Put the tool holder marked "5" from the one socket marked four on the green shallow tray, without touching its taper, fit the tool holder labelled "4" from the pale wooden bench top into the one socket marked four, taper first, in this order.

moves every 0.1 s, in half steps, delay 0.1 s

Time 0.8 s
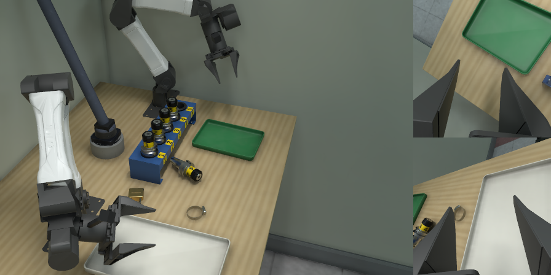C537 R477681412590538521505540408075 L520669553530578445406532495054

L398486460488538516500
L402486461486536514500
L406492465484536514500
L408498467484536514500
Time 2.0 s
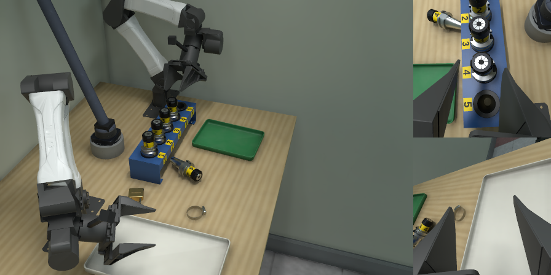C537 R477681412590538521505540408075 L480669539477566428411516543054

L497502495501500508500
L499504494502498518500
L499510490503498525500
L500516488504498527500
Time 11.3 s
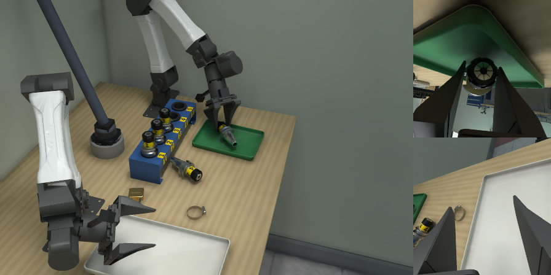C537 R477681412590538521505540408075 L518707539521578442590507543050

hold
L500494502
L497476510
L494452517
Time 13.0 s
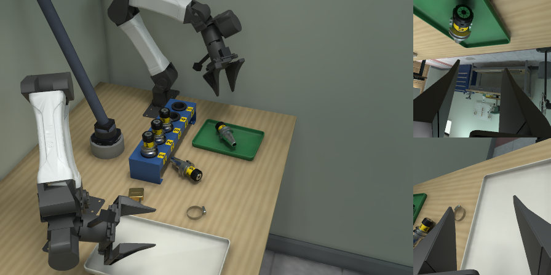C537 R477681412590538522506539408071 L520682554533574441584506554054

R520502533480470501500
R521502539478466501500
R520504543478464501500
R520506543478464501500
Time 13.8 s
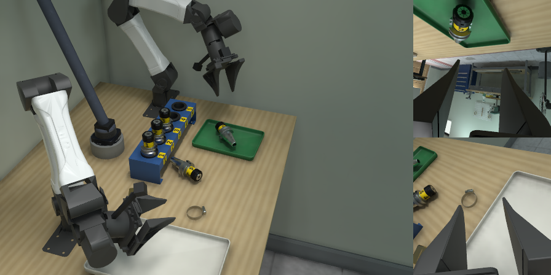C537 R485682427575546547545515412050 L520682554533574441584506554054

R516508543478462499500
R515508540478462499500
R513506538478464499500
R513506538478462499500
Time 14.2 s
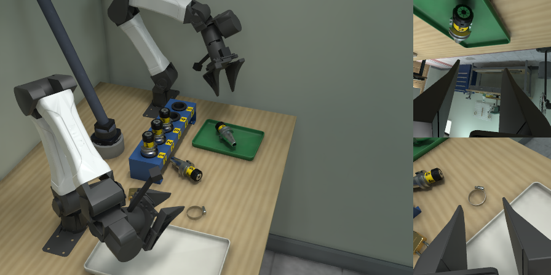C537 R488683435563553557565503424050 L520682554533574441584506554054

R513508540478462499500
R511508538478462499500
R511508538478462499500
R511508538478462497500
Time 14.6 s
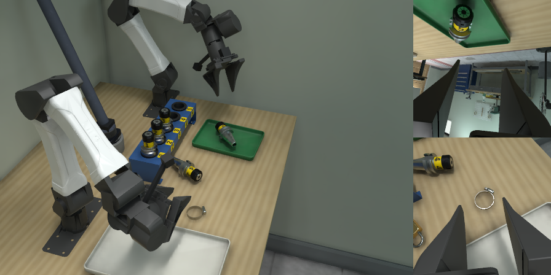C537 R490685443550560563582492443050 L520682554533574441584506554054

R511508538480462497500
R511508536480462497500
R511508536478462497500
R511510536478462497500
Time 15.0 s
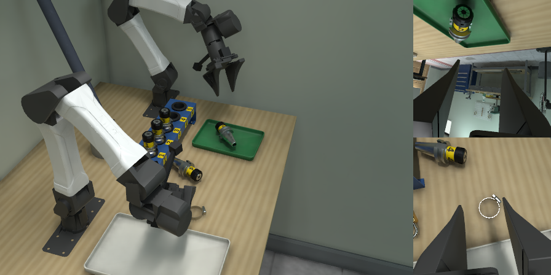C537 R493686450535567565593484466050 L520682554533574441584506554054

R509510536478462497500
R509510536478462497500
R509510538478462497500
R509510538478462497500
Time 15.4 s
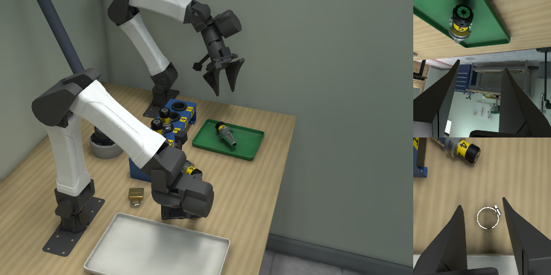C537 R495687457522576562597478493050 L520682554533574441584506554054

R509510538480462497500
R509510538478462497500
R509512538478462497500
R509510538478464495500
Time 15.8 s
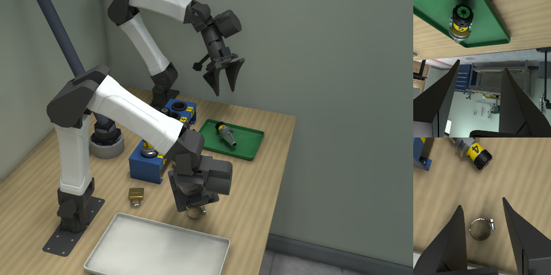C537 R496689465509583555595476520050 L520682554533574441584506554054

R509510538478464495500
R507510539478462495500
R507512539478464497500
R507512537478464495500
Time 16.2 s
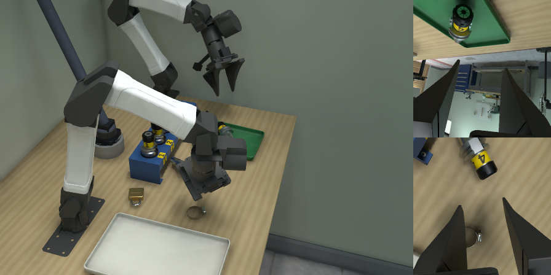C537 R498690472500590544586477545050 L520682554533574441584506554054

R506512533480466495500
R504510529482472496500
R503508525486478498500
R502504514492486499500
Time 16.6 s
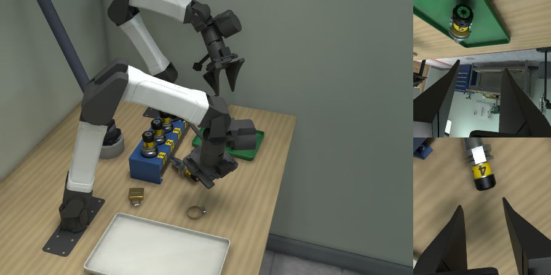C537 R499692479495595532574482565050 L520682554533574441584506554054

hold
hold
R495518507
R490536517502498502500
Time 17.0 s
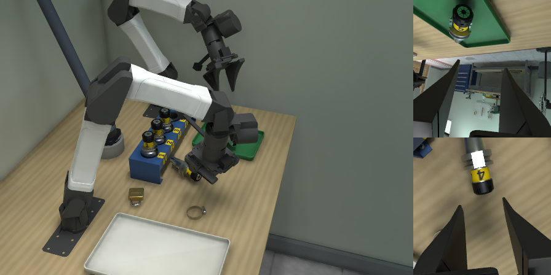C537 R499692481494595529570483569050 L520682554533574441584506554054

R485552522
R487558522502498502500
R489558521
R492554517
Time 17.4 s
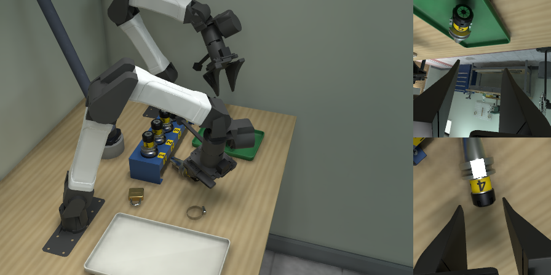C537 R498700484495595530569482570050 L520682554533574441584506554054

R492542513
R493532509500500502500
hold
hold
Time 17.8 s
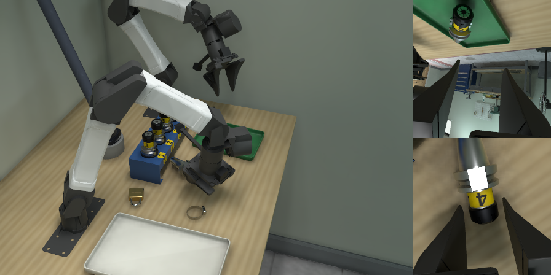C537 R497707486495595530569481570050 L520682554533574441584506554054

R495510503
hold
R496508501499500504460
R496508501499500504460
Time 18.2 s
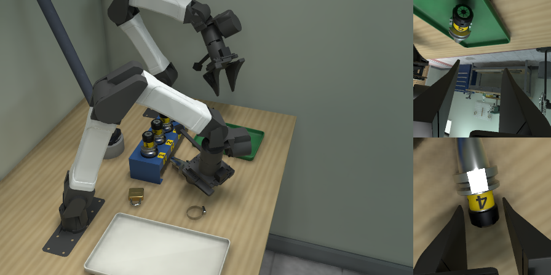C537 R497708487495595530569481570050 L520682554533574441584506554054

R496508501499500504465
hold
R495504503500500502500
R501484506504500501500
R509458509508500499500
R518432513510498497500
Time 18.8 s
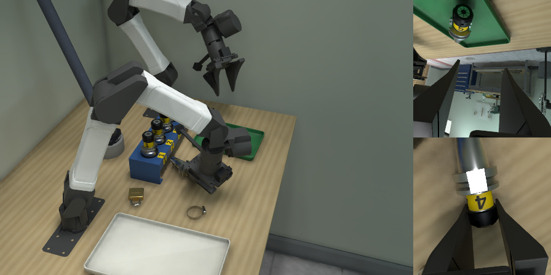C537 R497708486495595530569481570034 L520682554533574441584506554054

R530412518
R539406527505498491500
R540408536496496485500
R534416547491494481500
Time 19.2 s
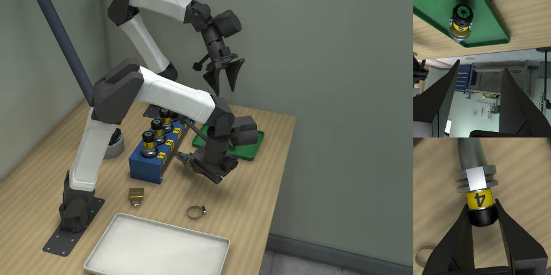C537 R502698487497596529567480572033 L520682554533574441584506554054

R524422560489490478500
R515424567487488476500
R509422568486488472500
R505422565488490470500
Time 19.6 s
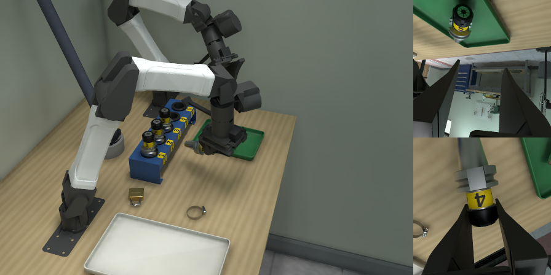C537 R508687494510598515560482578033 L520682554533574441584506554054

R503424565488490468500
R499426564488492466500
R495424566489490464500
R491424565491490462500
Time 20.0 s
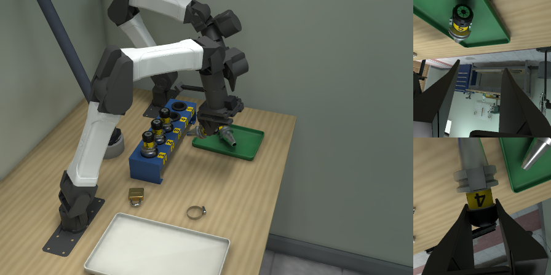C537 R509678504528596501551484585033 L520682554533574441584506554054

R491426565491490460500
R487430563492492458500
R485430563492492456500
R485430563494492455500
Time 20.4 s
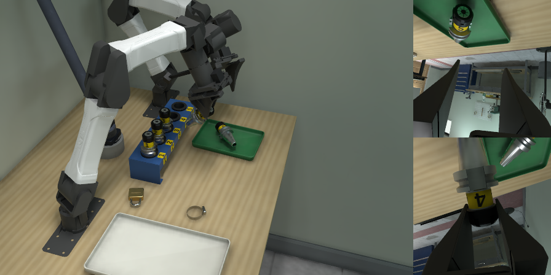C537 R506669514548587492541486590033 L520682554533574441584506554054

R485432563496492453500
R480438558496494453500
R477444551496494453500
R473444549497494451500
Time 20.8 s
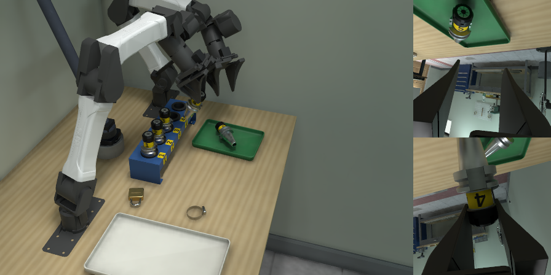C537 R500664524567573488531488594033 L520682554533574441584506554054

R470442544497494451500
R466438540497494449500
R467440534499494447500
R468448528501494452500
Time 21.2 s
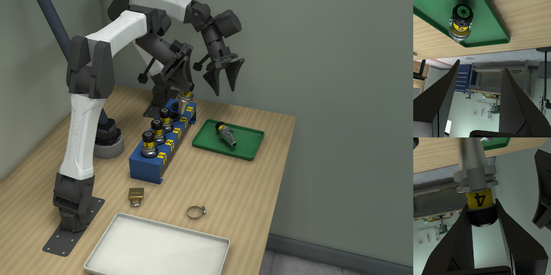C537 R491660532582555487521490597033 L520682554533574441584506554054

R469446520502496454500
R474438515504496456500
R480436511506498456500
R487440506507498461500
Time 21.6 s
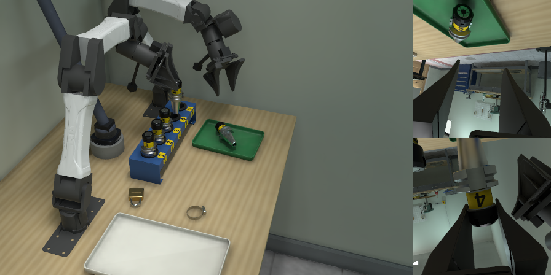C537 R482661537592538490513495599033 L520682554533574441584506554054

R494440503509500465500
R502440498508502471500
hold
hold
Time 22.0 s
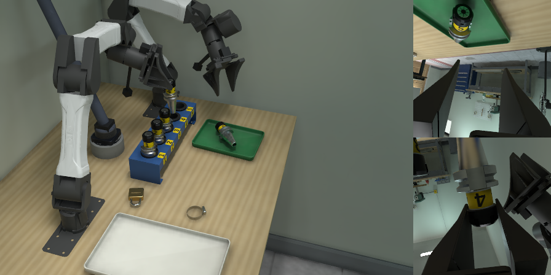C537 R478662539595530493509496599033 L520682554533574441584506554054

hold
R515442492515506482500
R519448491518506486500
R519452491519506491500
R522452487517508490500
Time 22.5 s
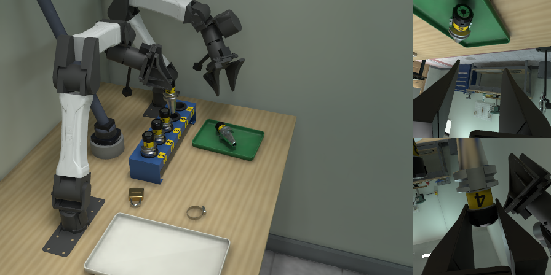C537 R479663539595532493510493599033 L520682554533574441584506554054

R520446485516508486500
R518440486514506484500
hold
hold
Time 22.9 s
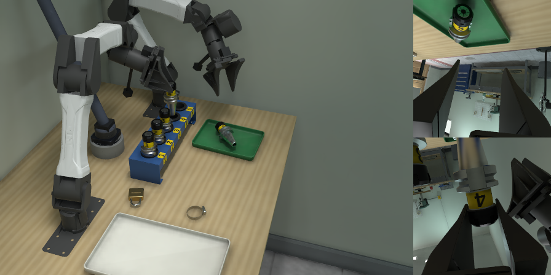C537 R480664538594534492511492599033 L520682554533574441584506554054

R517444492
R517450490510504483500
R517456490
R517462490
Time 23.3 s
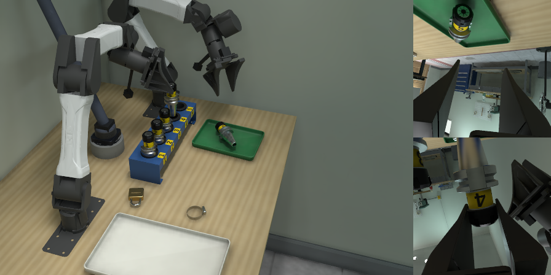C537 R480665538594534492511493599033 L520682554533574441584506554054

R517474494512506484500
R517486496
R516490500
R516494502510504485500
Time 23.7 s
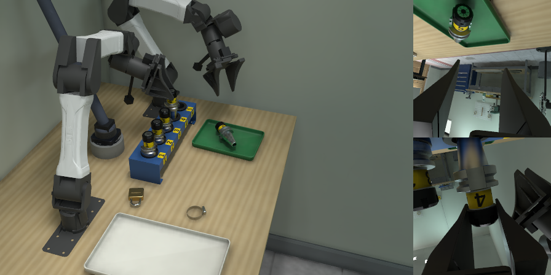C537 R480671538594534492511493599033 L520682554533574441584506554054

R516494500508504487500
R514496500506504489500
R512500500503504492500
R508504497501502494500
